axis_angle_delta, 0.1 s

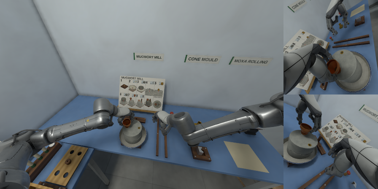R 540 -26 192, 14 10 -98, 81 56 18, 44, tips 14 21 134, 26 81 135, 7 81 135, -10 43 71. L 531 183 185, 9 2 -100, -67 74 -4, 50, tips 13 -16 134, 26 -83 135, 7 -83 135, -11 -46 60. Base. Camera 142 15 717, 80 13 -59, 16 -99 0

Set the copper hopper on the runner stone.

right position: 0.0 0.0 0.0; gripper: 4.3; thumb: 0.0 0.0 0.0; index: 0.0 0.0 0.0; middle: 0.0 0.0 0.0; ring: 0.0 0.0 0.0
left position: 0.0 0.0 -0.5; gripper: 3.6; thumb: 0.1 -2.0 -0.3; index: -0.1 1.0 -0.1; middle: 0.0 1.0 -0.2; ring: 0.0 0.0 0.0
base: 0.0 0.0 0.0
